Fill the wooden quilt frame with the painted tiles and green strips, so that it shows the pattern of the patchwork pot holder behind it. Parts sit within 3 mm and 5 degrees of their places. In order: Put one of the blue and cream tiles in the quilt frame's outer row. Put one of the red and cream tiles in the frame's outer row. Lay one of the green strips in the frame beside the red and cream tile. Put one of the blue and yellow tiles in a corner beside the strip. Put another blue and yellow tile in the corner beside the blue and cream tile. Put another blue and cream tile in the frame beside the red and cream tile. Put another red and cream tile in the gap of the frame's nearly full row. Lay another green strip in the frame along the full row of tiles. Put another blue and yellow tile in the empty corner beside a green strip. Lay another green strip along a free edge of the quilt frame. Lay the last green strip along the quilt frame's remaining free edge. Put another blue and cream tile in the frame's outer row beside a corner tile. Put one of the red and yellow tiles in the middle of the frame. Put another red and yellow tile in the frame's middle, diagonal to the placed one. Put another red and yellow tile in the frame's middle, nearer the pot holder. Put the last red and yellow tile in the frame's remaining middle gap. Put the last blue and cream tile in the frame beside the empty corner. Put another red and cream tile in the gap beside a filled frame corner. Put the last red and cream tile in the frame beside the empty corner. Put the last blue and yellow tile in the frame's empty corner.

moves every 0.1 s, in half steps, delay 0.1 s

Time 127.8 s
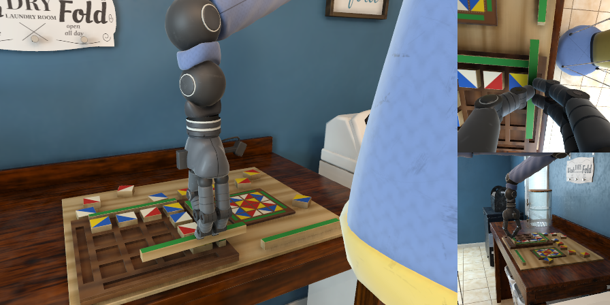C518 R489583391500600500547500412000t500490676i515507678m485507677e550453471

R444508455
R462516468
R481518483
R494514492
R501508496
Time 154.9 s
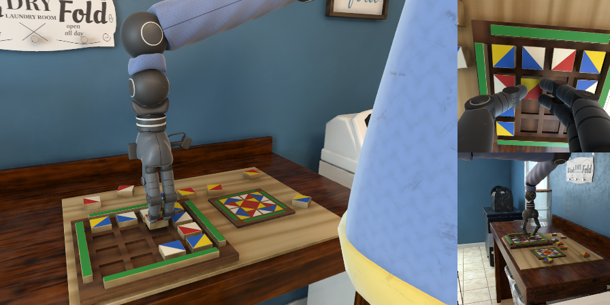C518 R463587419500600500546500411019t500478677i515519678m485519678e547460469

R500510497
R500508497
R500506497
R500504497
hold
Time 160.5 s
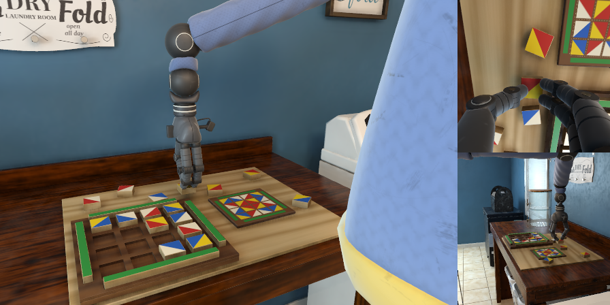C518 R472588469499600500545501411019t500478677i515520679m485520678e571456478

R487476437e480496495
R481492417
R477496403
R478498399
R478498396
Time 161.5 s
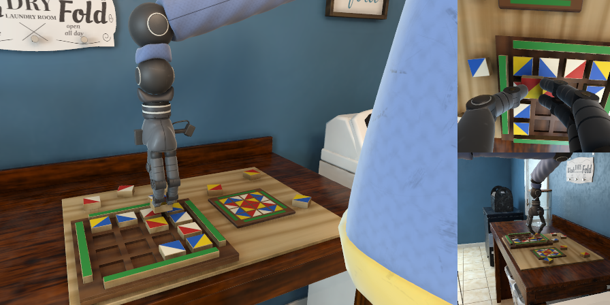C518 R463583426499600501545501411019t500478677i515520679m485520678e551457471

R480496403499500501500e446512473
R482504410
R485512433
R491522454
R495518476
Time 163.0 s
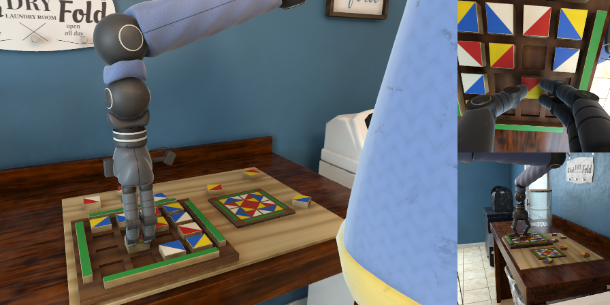C518 R457590400499600500546500411019t500478677i515520679m485520678e535464463

hold
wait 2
R500498497t500507497i500495498m500496498
Rt500500498i500501499m500501499
R500496497t500496499i500505499m500505500
R500490497t500495500i500505500m500505500
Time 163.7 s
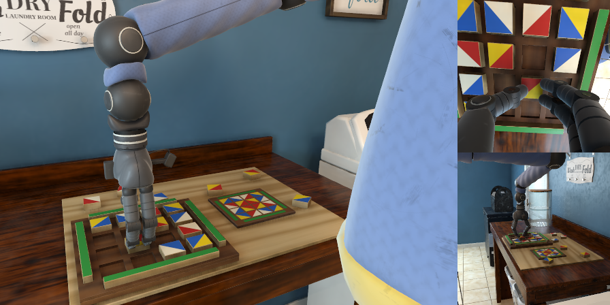C518 R457591400499600500546500411019t500478677i515520678m485520678e535465463

R501482499
R506478508
R514478521t500500501m500499500
R528486544500498500500t500501500i500499500m500499500
R540494563t500501500
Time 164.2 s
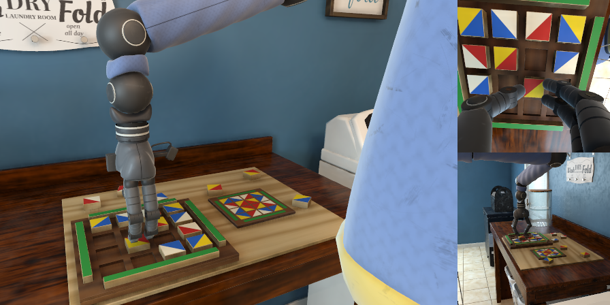C518 R457588401498600500546501411028t500474677i515524678m485525678e538463464

R548498581501498499500e574488538
R552498588501496499500e577484537
R552496591e579488534
R555500591500496500500i500501500e585492534
R552494591
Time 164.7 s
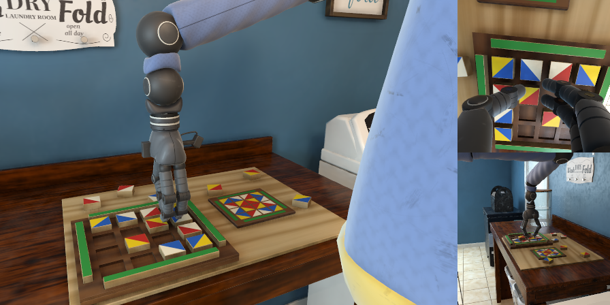C518 R469587420499600500548501413027t500475677i515524678m485524678e556460473

R555502588501496499500
R552494591
R555496591501498499500e576488520
R555498591500498500500e577490516
R552498591500496500500e574492516
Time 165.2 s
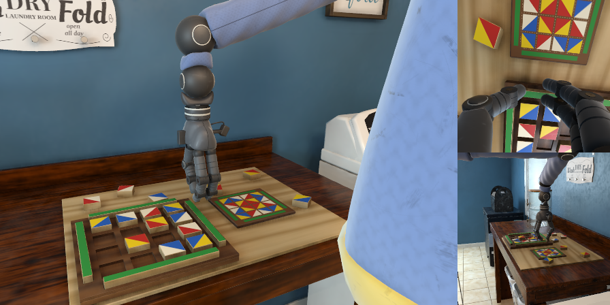C518 R485587447499600500551500414027t500475677i515524678m485524678e578456480

R554500589e568496511
R554498589501496499500
R554494592
R552496591503496500500
R554496589e558494504
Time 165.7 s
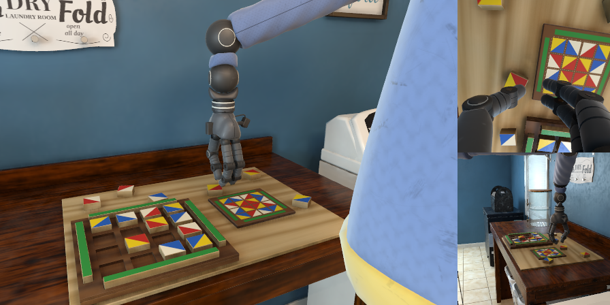C518 R499587472500600499554500416027t500475677i515524678m485524678e596454482

R554496589500498500500e550492502
R555498591500498500500
R554500589501496499500
R548504581
R540506569503498500500
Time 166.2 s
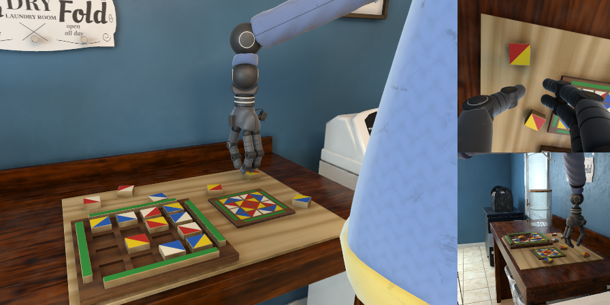C518 R513587496500600499556500417027t500475677i515524678m485524678e610453483

R529504548503498500500
R520502529
R509498511
hold
hold
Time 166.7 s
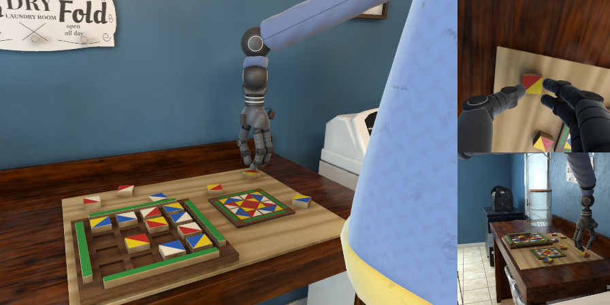C518 R520589508500600500557500418027t500475677i515524678m485524678e614454483

hold
R498512496e490504502
R498524496
R498526496
R501520499
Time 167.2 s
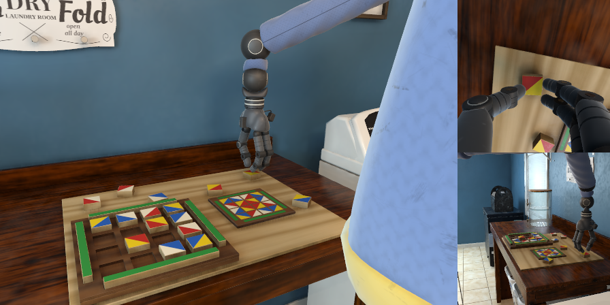C518 R520591508500600500557500418027t500475677i515524678m485524678e613454483

R503510497
hold
R501500496t500499500
hold
Rt500505500i500495500m500496500
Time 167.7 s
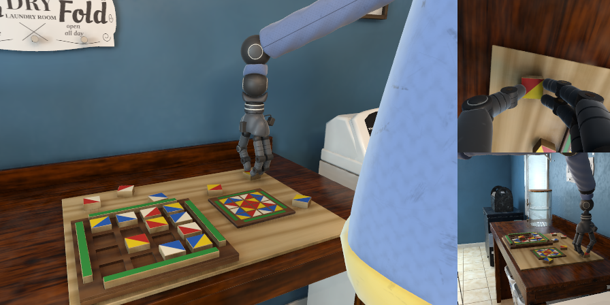C518 R520594508500600501557501418027t500475677i515525678m485524678e613456483

hold
Ri500499500m500495500
Rt500505500i500501500m500495500
Rt500505500m500495500
Rt500500499m500494500
Rt500502499i500499499m500498499
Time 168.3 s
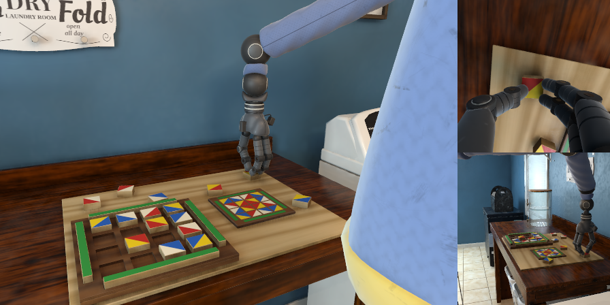C518 R520594508500600500557500418021t500478677i515523678m485520679e613456483

Rt500505498i500496499m500497498
Rt500509497i500494498m500495498
Rt500510497i500494498m500493498
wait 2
R501492496
R501480496
R498460496
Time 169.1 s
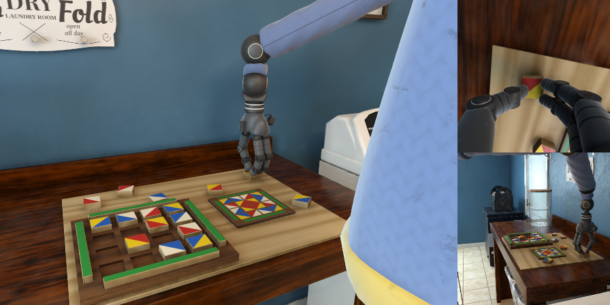C518 R520593508500600500557500418019t500480677i515521678m485521678e613456483

R498448493500498500500
R492448479500492500500
R484460464500486500500
R470474443499478499500
R462490425499470499500e462490500
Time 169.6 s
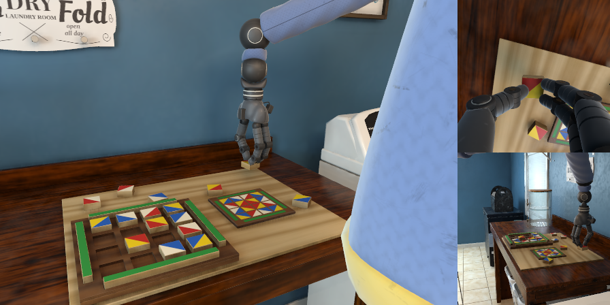C518 R518583503500600500563501422019t500480677i515521678m485521678e615450483

R455496413500466500500
R455496407500464500500
R456498406500462500500
R454496404500462500500
R454496404500462500500e446496497
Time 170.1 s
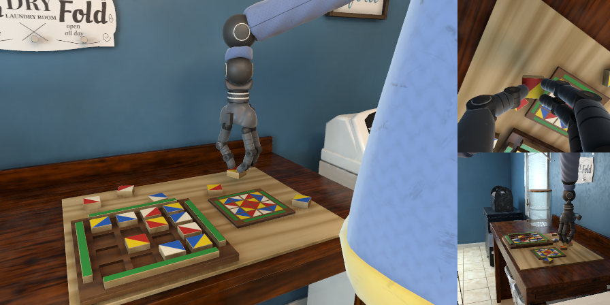C518 R506583481500600501584500446019t500480677i515521678m485521678e605448483

R453496403499462501500e440494494
R453498406497462500500
R453498406499462499500
R454498404500464500500
R454498404499464501500e434500489
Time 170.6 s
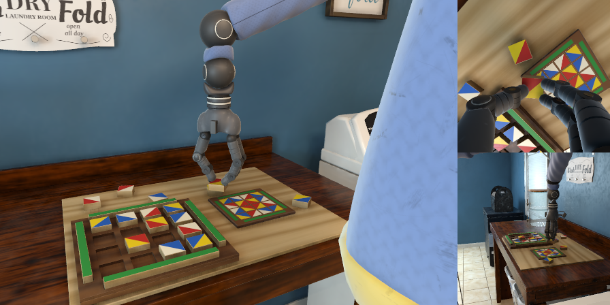C518 R494583457500600500598500478019t500480677i515521678m485521678e588447481

R454498404499462501500
R453496406499462501500
R454498404500462500500
R453496406500462500500
R453496403500462500500e415498471
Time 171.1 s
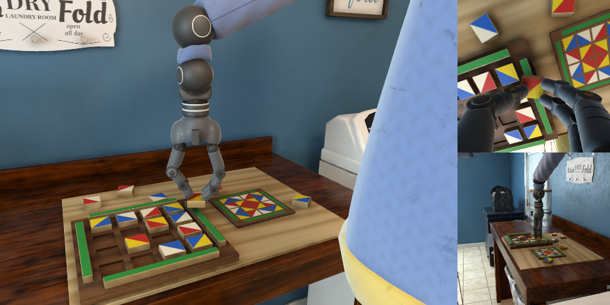C518 R482583433500600500599500512019t500480677i515521678m485521678e569447477

R454498404499464501500e418494468
R456500411499466501500e423498468
R464504421499468499500e436510472
R472508439500476500500
R481518458500484500500
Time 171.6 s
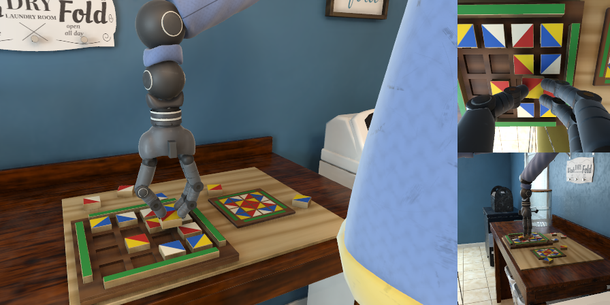C518 R471583413500600499592500540019t500480677i515521678m485521678e548446469

R489514479499492501500
R498516490
R501508496
hold
hold
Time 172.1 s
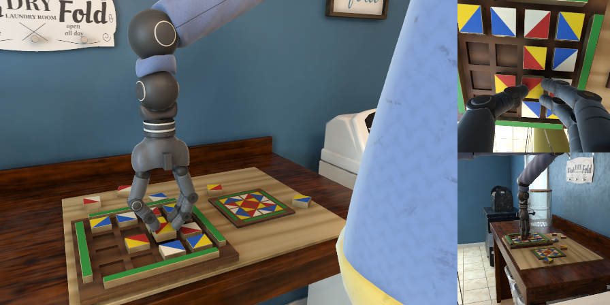C518 R469587407500600499589501546019t500480677i515521678m485521678e543449467

hold
R501504496
R501508496
R501510496
R501508496
R500508497
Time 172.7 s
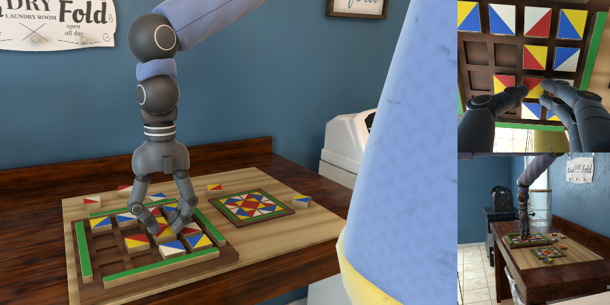C518 R469589407500600499589501546019t500480677i515521678m485521678e543451467

R498508496
hold
R500500497
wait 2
R500498497t500507497i500495499m500493498
R500496497t500502499i500499500m500497499
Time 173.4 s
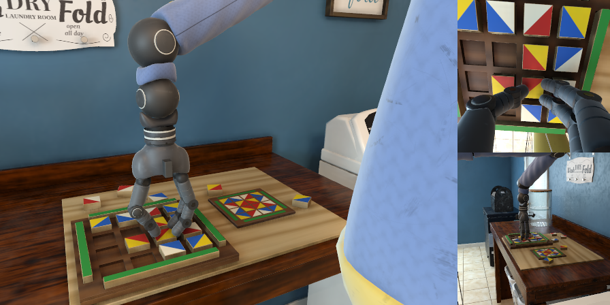C518 R469591407500600499589501546019t500480677i515521678m485521678e542452467

Rt500496499i500502500m500502499
R500494497t500494500i500504500m500504499
R500490497t500494500
R500484500
R505480510501502499500
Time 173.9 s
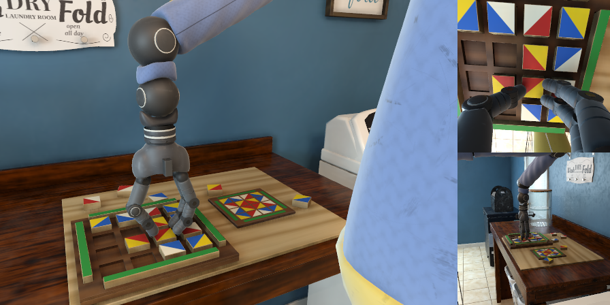C518 R469590407500600499589501546025t500476676i515524678m485523678e542451467

R511480526501504499500
R518486552500506500500t500503500i500497500m500498500
R525494577500510500500t500501500i500499500m500499500
R531498596500514500500t500502500i500498500m500499500e568490529
R535498605501514501500t500499500i500501500e572492528
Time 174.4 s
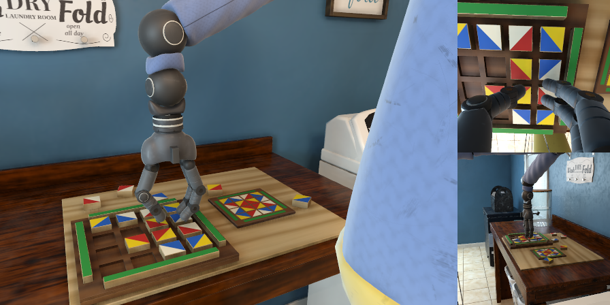C518 R473587417500600499591500542026t500475676i515524678m485524678e551449471

R535496607503514500500
R538498607501514499500i500501500
R535494610501516499500
R535498607501514501500
R535500607501514501500e562498515
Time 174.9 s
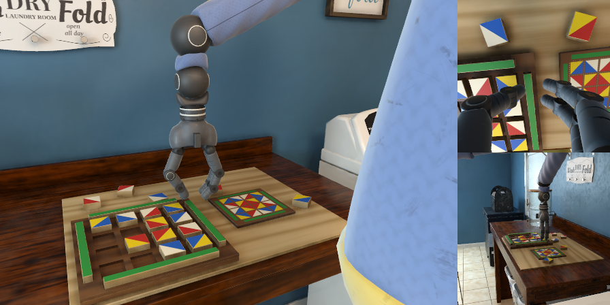C518 R482587446500600499595500530027t500474676i515524678m485524678e570447477

R536502606503514500500
R531504596501514499500
R526506581501512499500
R518504557503508500500
R513502536
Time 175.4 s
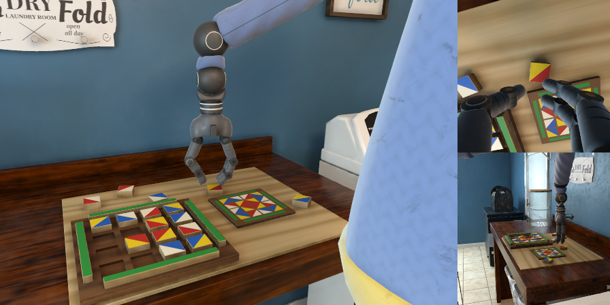C518 R491588472500600499598500518028t500474676i515524678m485524678e583447481

R506500514
hold
R498496496500502500500
hold
hold
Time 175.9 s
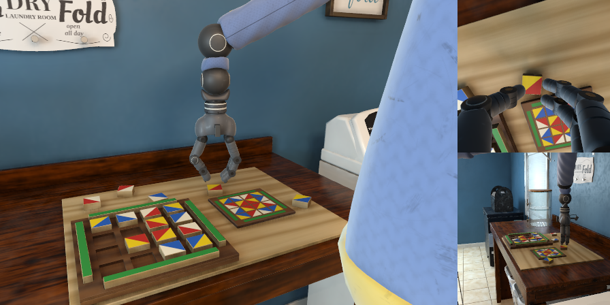C518 R492589477500600500599500516028t500474676i515524678m485524678e586448481

R500510497
R500524497501498501500
R500528497
R500518497
R501508496
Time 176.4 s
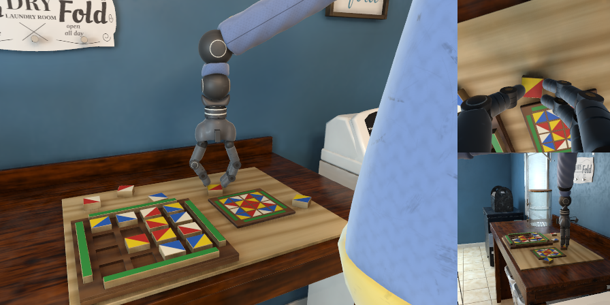C518 R492593478500600500599500516028t500474676i515524678m485524678e585450481

hold
hold
Rt500503500i500496500m500497500
Rt500504500i500495500
Rm500496500
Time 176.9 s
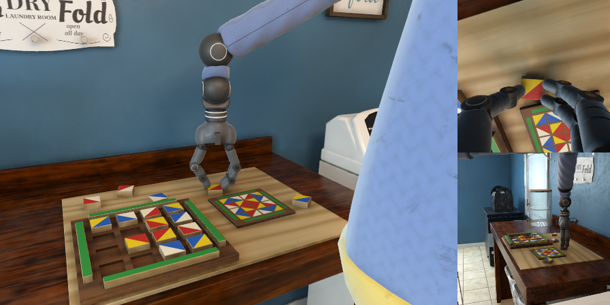C518 R492594477499600501599500516027t500474676i515524678m485524678e585451481

Rt500504500i500495500m500496500
R500500497t500504501i500495500
Rt500499501i500494500m500496501
Rt500499500i500494500m500501501
Rt500503499i500498499m500499500
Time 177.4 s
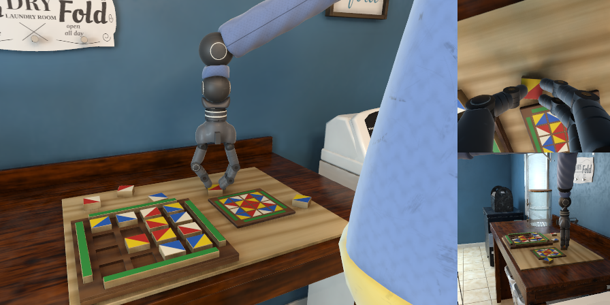C518 R492594477500600501599500516019t500478677i515519679m485519678e585451481

Rt500507498i500496498m500498499
Rt500510497i500494498m500495498
Rt500510497i500493498
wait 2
R501492496
R501480496
R498462496e501476499
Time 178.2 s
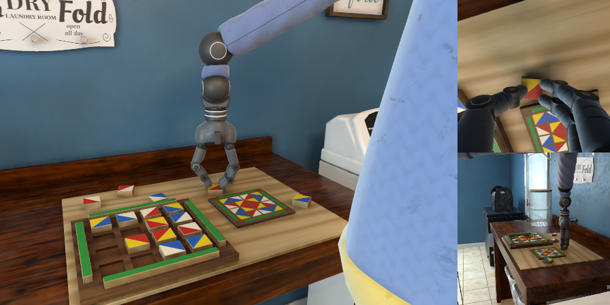C518 R492594477500600501599500516019t500478677i515519679m485520678e585451481

R495450493e501472499
R488448481500498500500e494478497
R478460464500494500500e480486495
R463476442500492500500e457494491
R451488423500490500500e441498487
